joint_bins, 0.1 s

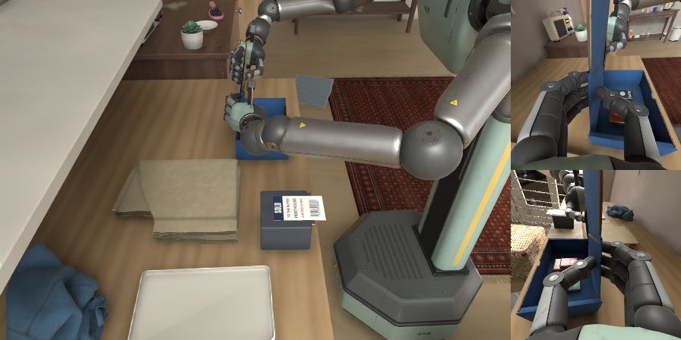R joints 40 47 -41 83 -49 33 115, 625 -116 163, 23 95 -22, 96 -18 20, 0, tips 0 -7 140, 23 11 145, 0 10 145, -23 10 144. L joints 58 45 -72 84 -27 37 129, 632 58 162, 15 -97 -21, -98 -11 -19, 0, tips 0 7 140, 23 -11 145, 0 -11 145, -23 -11 145. Torso joints 732. Base. Camera 621 1012 721, -2 -77 -64, -100 3 -1

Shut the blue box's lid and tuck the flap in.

122 131 129 133 134 128 121 0 128 128 128 128 128 128 128 128 128 128 128 128 124 131 129 134 134 125 120 0 128 128 128 128 130 128 128 130 127 128 129 127 128 128 128 128
